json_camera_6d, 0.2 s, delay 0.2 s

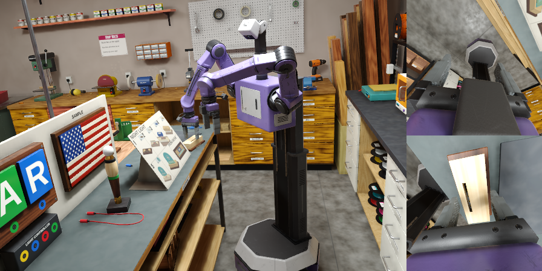R -69 6 2060, 10 94 32, -88 -7 47, 66. L 39 -31 1577, 10 94 32, -41 -25 88, 94. Base. Camera 718, -10 -94 -32
{"right": {"position": [-0.069, 0.006, 2.060], "rotation": [-0.461, 0.326, -0.826, -0.882, -0.065, 0.466], "gripper": 0.066}, "left": {"position": [0.039, -0.031, 1.577], "rotation": [-0.907, 0.219, -0.360, -0.409, -0.253, 0.877], "gripper": 0.094}, "base": [0.000, 0.000, 0.000]}

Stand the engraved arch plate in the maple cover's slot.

{"right": {"position": [-0.074, -0.055, 2.039], "rotation": [-0.461, 0.327, -0.825, -0.882, -0.064, 0.467], "gripper": 0.066}, "left": {"position": [0.040, -0.031, 1.577], "rotation": [-0.907, 0.218, -0.360, -0.409, -0.254, 0.877], "gripper": 0.094}, "base": [0.000, 0.000, 0.000]}
